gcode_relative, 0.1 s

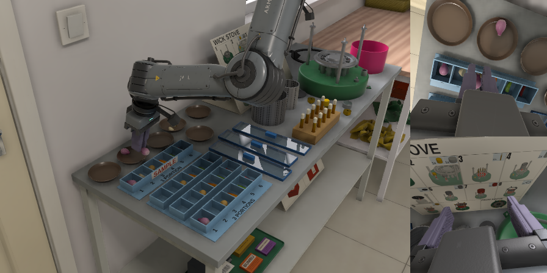R 350 -277 255, 48 -7 -87, 8 -99 12, 94. L 387 403 90, 25 3 -97, 11 -99 0, 13. Base. Camera -356 1075 739, 51 -67 -53, -80 -60 0

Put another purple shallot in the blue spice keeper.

T2 G91 G1 X-29.0 Y10.7 Z0.1 A0.1 B-1.0 C0.3 S10.5
